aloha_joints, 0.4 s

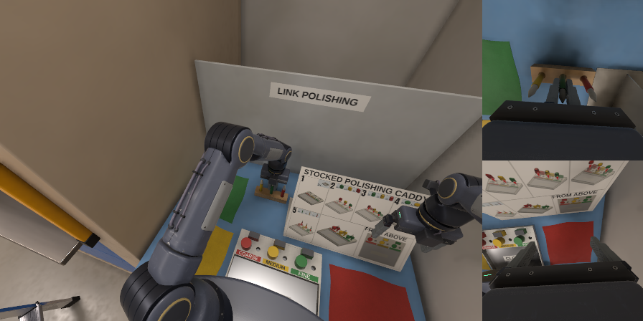R joints -18 10 -31 110 -17 58 -4, 384 -316 252, 0 0 -100, 0 -100 0, 110. L joints -19 66 -10 69 -14 51 23, 578 59 70, 0 0 -100, 0 -100 0, 13. Torso joints 592. Base. Camera 49 25 786, 65 22 -73, 32 -95 0
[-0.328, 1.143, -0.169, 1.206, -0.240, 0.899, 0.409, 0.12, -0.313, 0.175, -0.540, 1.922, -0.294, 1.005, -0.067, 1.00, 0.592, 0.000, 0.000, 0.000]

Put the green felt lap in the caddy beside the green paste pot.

[-0.371, 1.027, -0.168, 1.250, -0.235, 0.981, 0.417, 0.00, -0.313, 0.175, -0.540, 1.923, -0.294, 1.005, -0.067, 1.00, 0.592, 0.000, 0.000, 0.000]
